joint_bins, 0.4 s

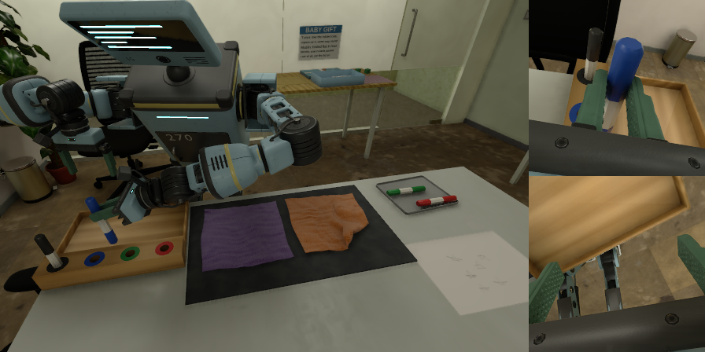R joints 133 52 -79 130 107 -101 81, 381 -205 960, 0 -1 -100, -1 -100 1, 110. L joints 126 26 -105 102 128 -6 142, 523 -108 933, 16 -94 -31, -99 -17 1, 19. Torso joints 324. Base. Camera 976 331 1351, -83 -7 -55, -8 100 -2

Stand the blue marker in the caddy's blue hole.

128 128 128 128 128 128 128 255 86 111 167 91 119 107 104 37 129 128 128 128
